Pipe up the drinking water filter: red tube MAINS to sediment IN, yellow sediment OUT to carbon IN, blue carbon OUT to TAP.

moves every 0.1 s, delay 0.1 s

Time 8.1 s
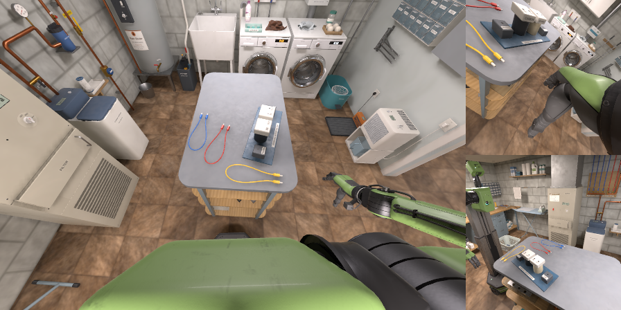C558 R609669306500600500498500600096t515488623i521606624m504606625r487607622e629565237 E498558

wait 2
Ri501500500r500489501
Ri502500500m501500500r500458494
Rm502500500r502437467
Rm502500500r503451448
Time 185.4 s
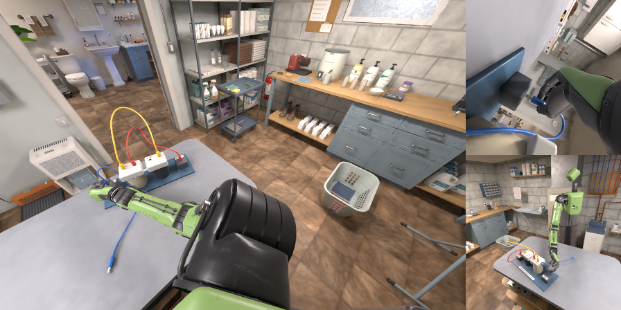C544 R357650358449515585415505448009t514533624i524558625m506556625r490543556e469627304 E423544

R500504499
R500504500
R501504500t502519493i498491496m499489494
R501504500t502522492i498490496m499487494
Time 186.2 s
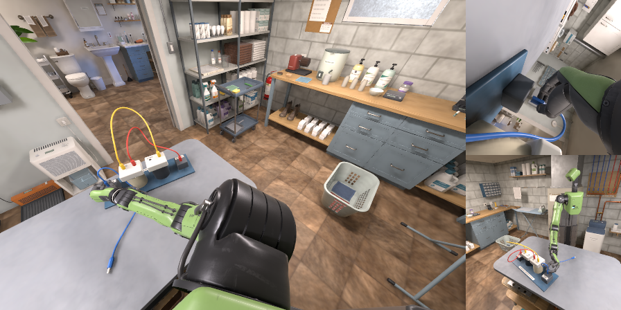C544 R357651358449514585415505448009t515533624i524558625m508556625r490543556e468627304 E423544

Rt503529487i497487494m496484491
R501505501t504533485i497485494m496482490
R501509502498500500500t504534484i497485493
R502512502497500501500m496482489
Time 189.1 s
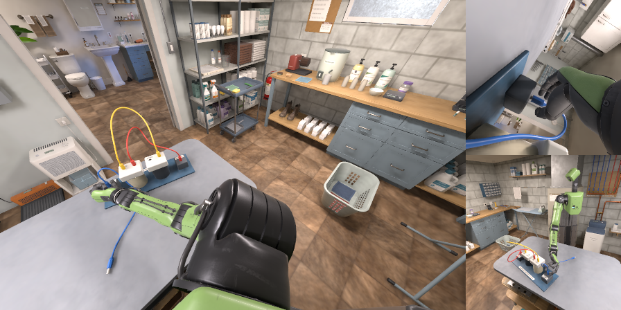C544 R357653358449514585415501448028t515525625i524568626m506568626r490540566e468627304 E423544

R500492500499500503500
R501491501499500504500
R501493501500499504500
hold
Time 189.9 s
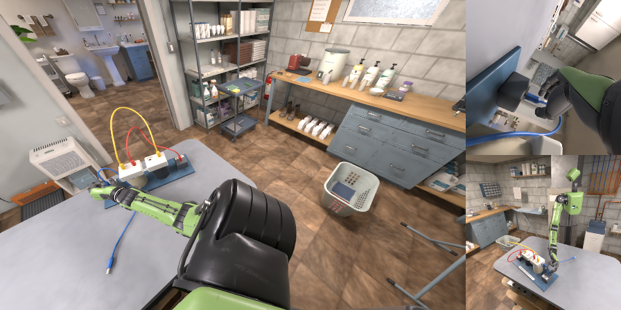C544 R357649358447512584415495447027t515526625i524567625m506568625r490540566e469627305 E423544

hold
Rt500505500i500496500m500496500
Rt500503500i500496500m500496500
Rt500503500i500496500m500496500
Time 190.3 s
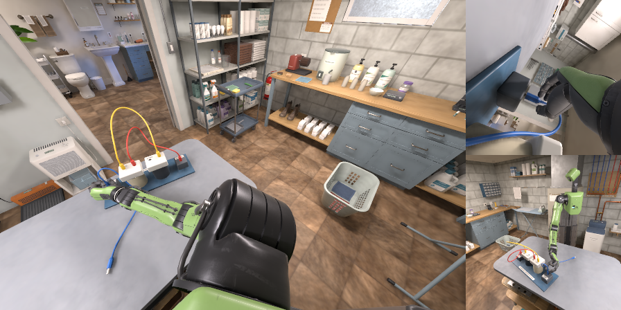C544 R357649358447512584415495448017t515531624i524564625m506564625r490540566e469627305 E423544

Rt500504500i500495500m500495500
Ri499495500m500495500
Rt500503500i499500500m500495500
Rt500504500m500495500
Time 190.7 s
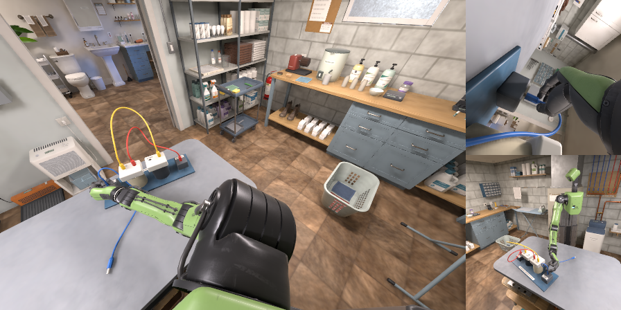C544 R357649358447512584415495447008t515535624i524559626m506557625r490540566e469627305 E423544

Rt500504500m500495500
Rt500505500i500501500m500494500
Rt500506500m500493499
Rt500503499i500499500m500497498
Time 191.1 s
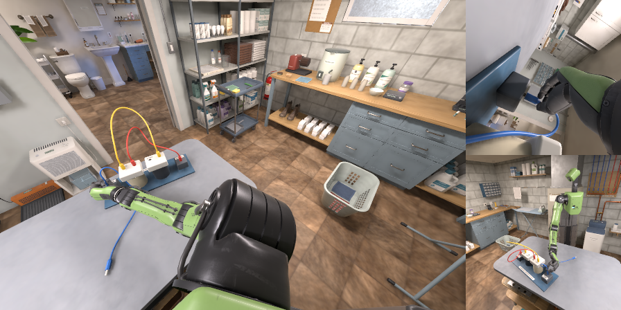C544 R357649358447512584415495447006t515536625i523561626m506555627r490540566e469627305 E423544

Rt501522491i499489496m499488493r500500498
Rt505541478i497479492m498478487r500500497
Rt506545473i496479490m497475485r500500497
R501505500500500499500t504538480i496484493m498479488r500500497
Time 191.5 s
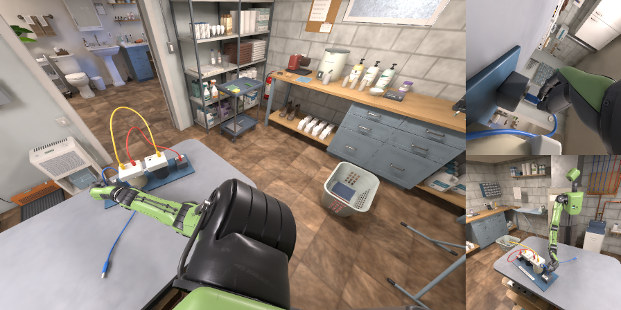C544 R357649358447512584415495447002t515538625i525556625m506554626r490540564e469627305 E423544

R502513502499501498500t505540477i495484493m498478487r500500497
R503521503498501497500t506544472i494481491m497476484r500500497
R503527502498501496500t508548468i495478489m497474482r500500497
R503534502497501494500t509551463i494476487m497471480r500501497
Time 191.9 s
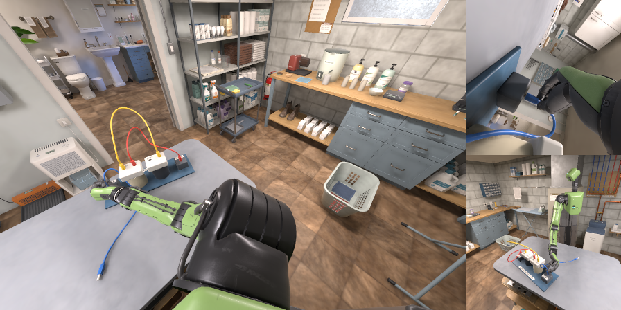C544 R356650359447512584415494448001t515539624i524556624m506554626r490540560e467627306 E423544

R503535504497501494500
R504538504t510551463i495475487r500501498
R496505504499500499500r500501498
R496504504499500499500
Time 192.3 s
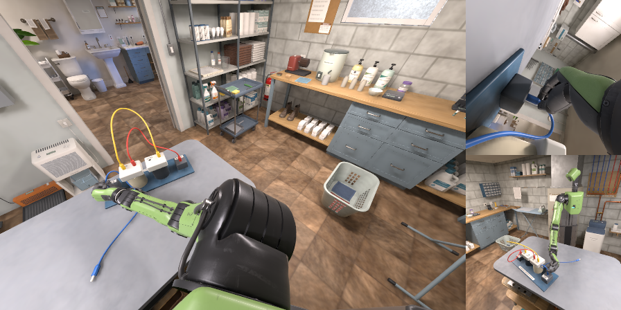C544 R355651360448512584415495448000t514539624i523556625m506553626r490541557e464626307 E423544

Rr500501499
Rt510552463
Rr500501500
R499505503m497471480
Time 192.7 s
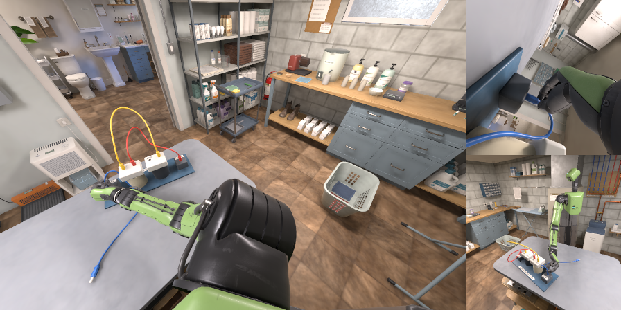C544 R356650359447512584415494448000t514539624i523555624m506553626r490543556e467626305 E423544

R499505502
R499504502
R500503501
R500503501
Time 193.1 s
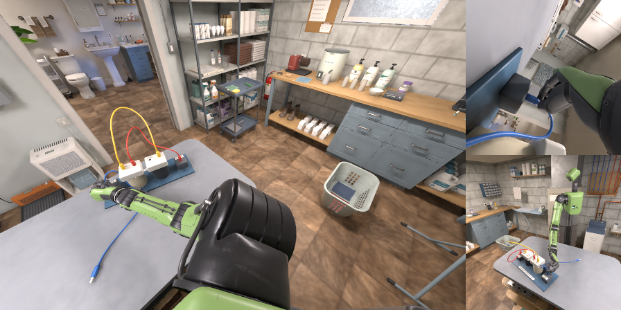C544 R356650358447512584415494448000t514540624i523555624m506553626r490543556e467626305 E423544

R500502501t509551464
Rt507544473i497481491m498477485r500499501
Rt503518491i499496497m499494494r500499505
Rt501492500i502509501m500510499r500498509
Rt501486500i502511500m501513499r500498508
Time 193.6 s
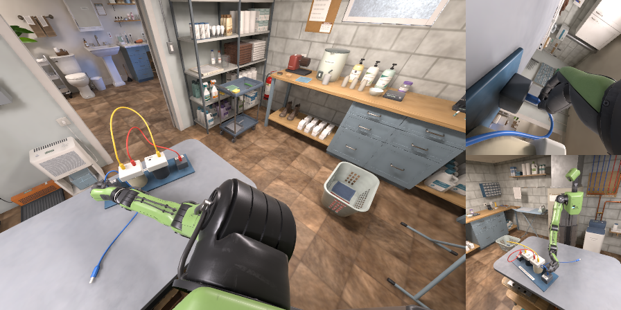C544 R356651358447513584415495448000t514540624i521556625m505554626r490542558e468627305 E423544

R499502500t501485501i502511501m501513500
R499500499500500500500t500491500i501505500m501506500
Rt500498500i500501500r500500501
Rt500501500i500499500m500499500
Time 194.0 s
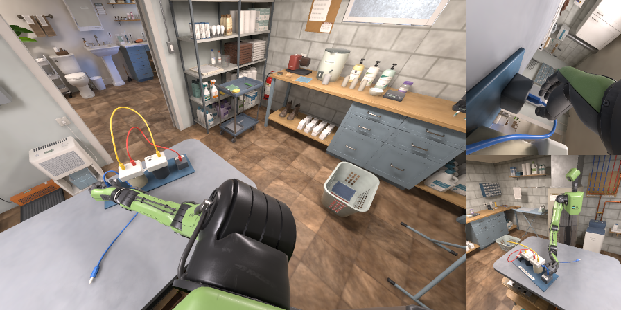C544 R356651358447513584415495448027t515526624i524568625m506568625r490540566e468627304 E423544

R503498495500500499500
R507496489499499498500
R509485483498499497500
R509472479496500496500
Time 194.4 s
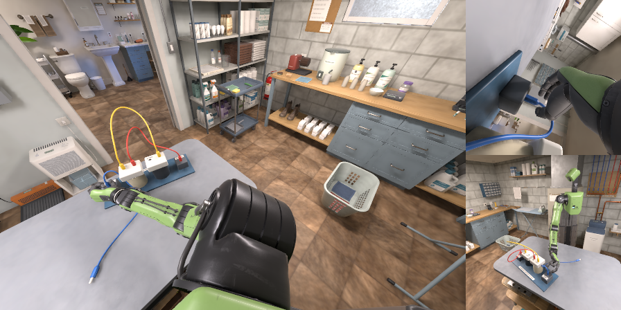C544 R358650356447514584415496447025t515526624i524567625m507567625r490540566e471628303 E423544

R507474474491501492500
R504486469486503488500
R504497465482504484500
R505504462481504481500
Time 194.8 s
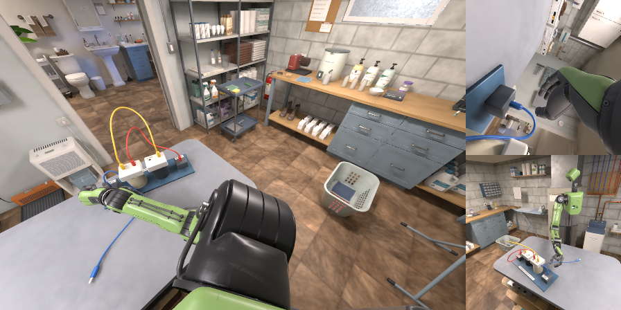C544 R361642345451531582414499449025t515527624i524567625m506567625r490540566e474632300 E423544

R509508460481504479500
R513507460481504479500
R514504466485503483500
R511500475489502488500
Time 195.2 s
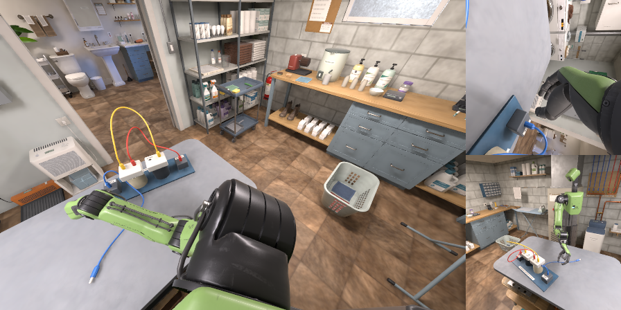C544 R365645328469564571413510453025t515527624i524567625m506567625r490540566e467631292 E423544

R507500486494501493500
hold
hold
hold
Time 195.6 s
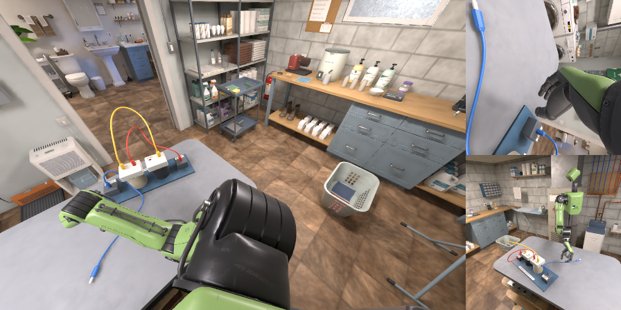C544 R369646321478574564413515453025t515527624i524567625m506567625r490540566e465630289 E423544

hold
hold
R500501500
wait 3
B500500502
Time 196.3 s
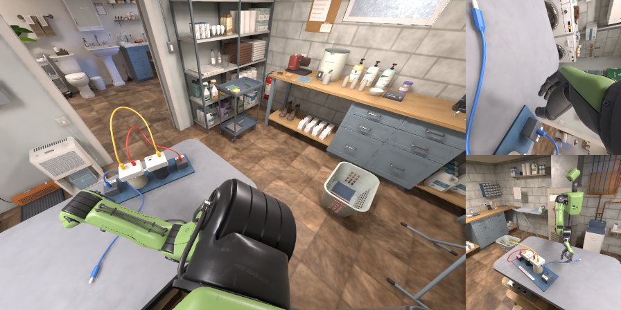C544 R369646321478574564413515453025t515527624i524567625m506567625r490540566e465630289 E423544

B500500508
B500500517
B500500528
R499500499 B500500538
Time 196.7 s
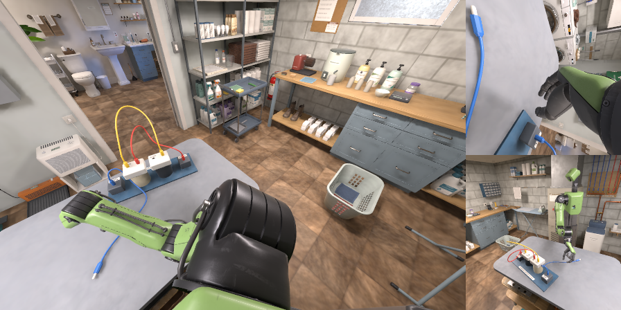C544 R369646321478574564413515453025t515527624i524567625m506567625r490540566e465630289 E423544

B500500547
R499500499 B500500555
R500500499 B500500562
B500500569
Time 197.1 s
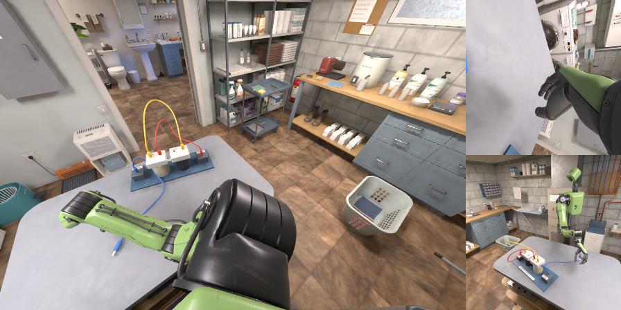C544 R368646321478574564413515453025t515527624i524567625m506567625r490540566e466630290 E423544

R500500499 B500500574
B500500578
B500500580
R500499499 B500500582
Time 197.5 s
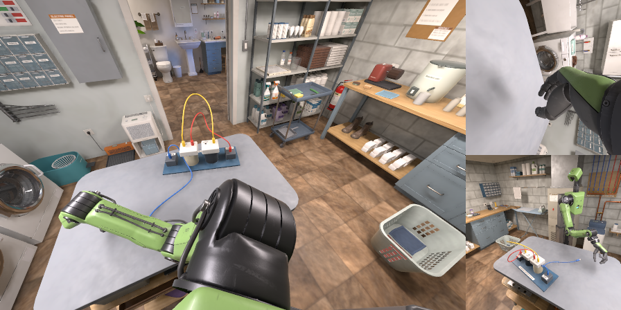C544 R369646321478574564413515453025t515527624i524567625m506567625r490540566e467630290 E423544

B500500582
R500500499500500500500 B500500581
B500500579
B500500574
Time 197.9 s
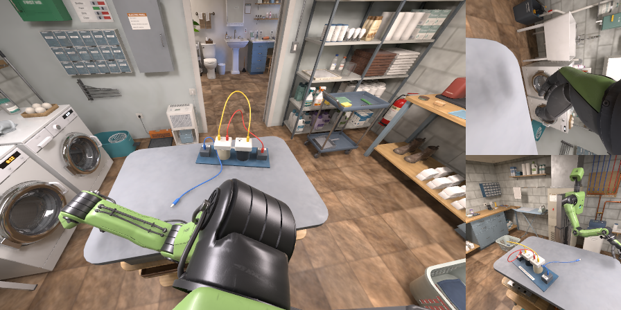C544 R368646320478574564413515453025t515527624i524567625m506567625r490540566e466630290 E423544

B500500569
R500499500 B500500563
B500500556
B500500548
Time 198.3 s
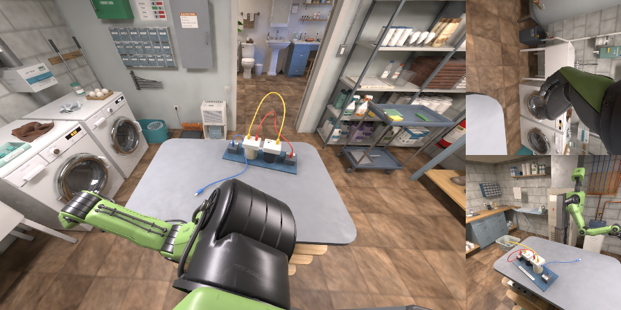C544 R368646320478574564413515453025t515527624i524567625m506567625r490540566e465630289 E423544

R501500500 B500500538
B500500529
R501500501 B500500519
B500500509
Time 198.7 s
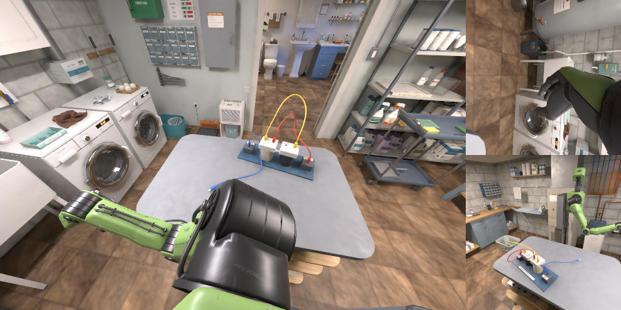C544 R369646321478574564413515453025t515527624i524567625m506567625r490540566e465630289 E423544

R501500501 B495500501
B484500499
B470500499
B458500500
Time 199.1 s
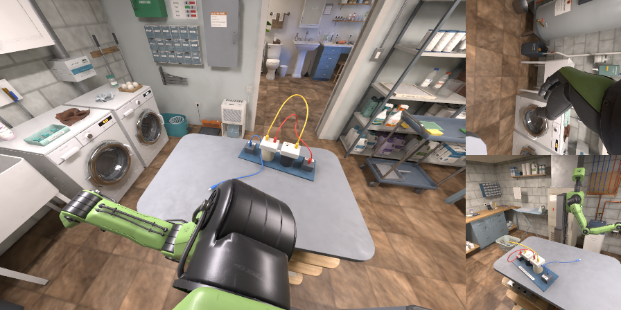C544 R370646321479574564413516453025t515527624i524567625m506567625r490540566e466630289 E423544

R504497498 B448500500
B440500500
B437500500
B436500500
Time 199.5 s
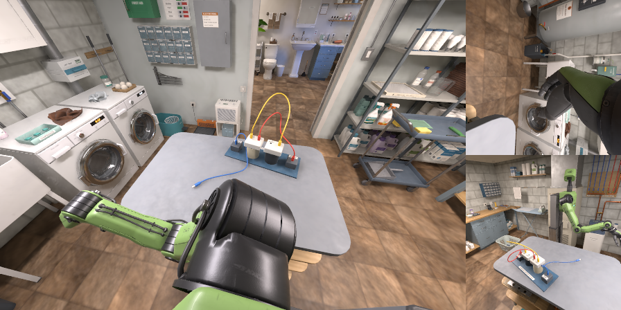C544 R369646321479574564413516453025t515527624i524567625m506567625r490540566e462630290 E423544

B439500500
B444500500
B452500500
B463500500
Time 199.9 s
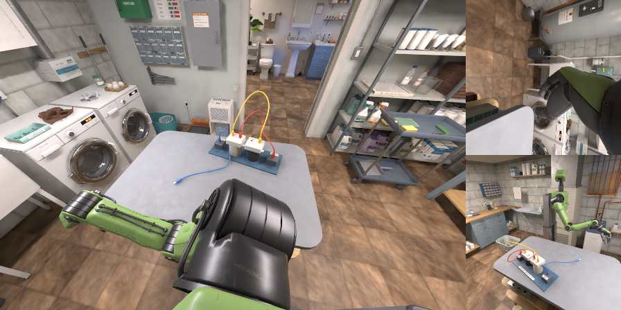C544 R368646321478574564413515453025t515527624i524567625m506567625r490540566e461630290 E423544

B476500500
B490500500
B498500495
B501500485
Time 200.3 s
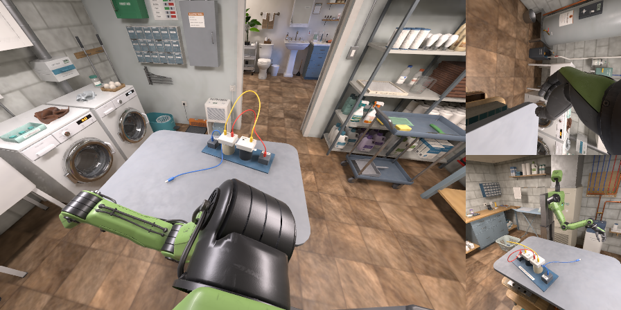C544 R368646321478574564413515453025t515527624i524567625m506567625r490540566e464630289 E423544

B501500473
R502499501 B500500461
R503499501500501500500 B499500451
R501499501 B500500442
